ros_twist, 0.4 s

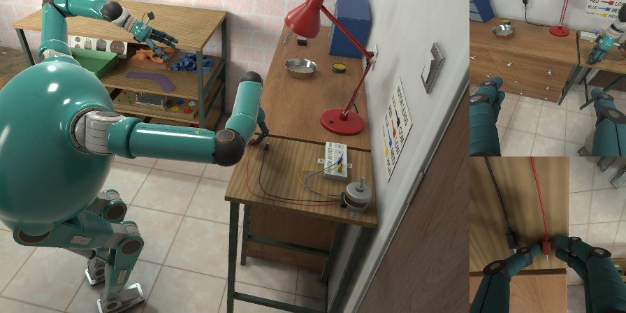R 575 -245 19, 11 3 -99, -67 74 -5, 22, tips 0 -20 145, 12 19 146, -12 19 147. L 460 164 217, 66 -50 -55, -59 -81 3, 126, tips 0 75 145, 12 -74 147, -12 -74 147. Base. Camera -45 -1071 797, 42 64 -64, 85 -53 3

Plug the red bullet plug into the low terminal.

right_twist: {linear: {x: 0.000, y: -0.002, z: 0.002}, angular: {x: 0.00, y: 0.00, z: 0.00}}
right_gripper: {position: 0.012}
right_thumb: {thumb_x: 0.000, thumb_y: 0.014, thumb_z: 0.000}
right_index: {index_x: 0.000, index_y: -0.012, index_z: -0.002}
right_middle: {middle_x: 0.000, middle_y: -0.014, middle_z: -0.001}
left_twist: {linear: {x: 0.000, y: 0.000, z: 0.000}, angular: {x: 0.00, y: 0.00, z: 0.00}}
left_gripper: {position: 0.126}
left_thumb: {thumb_x: 0.000, thumb_y: 0.000, thumb_z: 0.000}
left_index: {index_x: 0.000, index_y: 0.000, index_z: 0.000}
left_middle: {middle_x: 0.000, middle_y: 0.000, middle_z: 0.000}
cmd_vel: {linear: {x: 0.000, y: 0.000}, angular: {z: 0.000}}
